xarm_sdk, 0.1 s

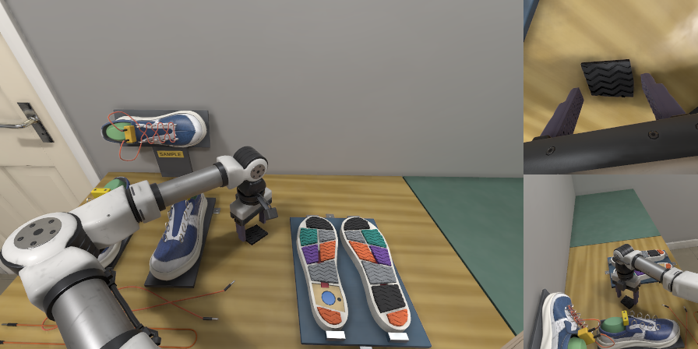R 653 -185 833, 0 0 -100, -41 91 0, 74. Base. Camera 249 -35 1367, 72 -32 -62, -40 -91 0
arm.set_servo_cartesian([653.1, -184.6, 833.3, -179.9, -0.2, -155.8])
arm.set_gripper_position(569)
base.move(0.0, 0.0, 0.0)

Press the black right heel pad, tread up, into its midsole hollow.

arm.set_servo_cartesian([652.3, -185.1, 831.2, -179.9, -0.2, -155.8])
base.move(0.0, -0.1, 0.0)
